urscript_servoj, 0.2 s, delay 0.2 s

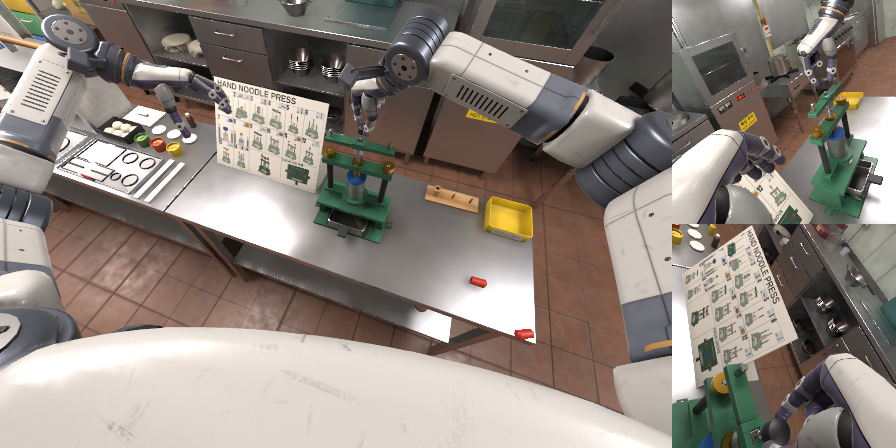R joints 84 20 -79 87 64 -67 35, 621 28 1129, 0 0 -100, 83 55 0, 10, tips 15 28 124, 15 62 126, 7 45 62, -10 43 56, -22 42 51. L joints 54 58 -33 67 116 -88 -44, 566 375 1144, -14 -42 -90, -59 76 -26, 90, tips 15 6 124, 20 -99 125, 4 -99 125, -12 -99 121, -28 -99 105. Torso joints 808. Base. Head 9 58. Camera 118 10 1505, 52 8 -85, 16 -99 0
servoj([1.4722, 0.3470, -1.3859, 1.5136, 1.1115, -1.1759, 0.6094]) # right
rq_move(228) # right
set_thumb([0.015, 0.028, 0.124]) # right
set_index([0.015, 0.062, 0.126]) # right
set_middle([0.007, 0.045, 0.062]) # right
set_ring([-0.010, 0.043, 0.056]) # right
set_little([-0.022, 0.042, 0.051]) # right
servoj([0.9502, 1.0077, -0.5772, 1.1709, 2.0306, -1.5311, -0.7747]) # left
rq_move(16) # left
set_thumb([0.015, 0.006, 0.124]) # left
set_index([0.020, -0.099, 0.125]) # left
set_middle([0.004, -0.099, 0.125]) # left
set_ring([-0.012, -0.099, 0.121]) # left
set_little([-0.028, -0.099, 0.105]) # left
set_torso([0.808])
set_base([0.000, 0.000, 0.0000])
set_head([0.1565, 1.0116])

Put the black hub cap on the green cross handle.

servoj([1.4688, 0.3451, -1.3874, 1.5113, 1.1064, -1.1719, 0.6119]) # right
rq_move(255) # right
set_thumb([0.016, 0.036, 0.122]) # right
set_index([0.016, 0.054, 0.124]) # right
set_middle([0.007, 0.045, 0.063]) # right
set_little([-0.022, 0.041, 0.051]) # right
servoj([0.9497, 1.0080, -0.5770, 1.1722, 2.0306, -1.5305, -0.7739]) # left
rq_move(15) # left
set_index([0.021, -0.100, 0.125]) # left
set_base([0.000, 0.000, 0.0003])
set_head([0.1555, 1.0115])
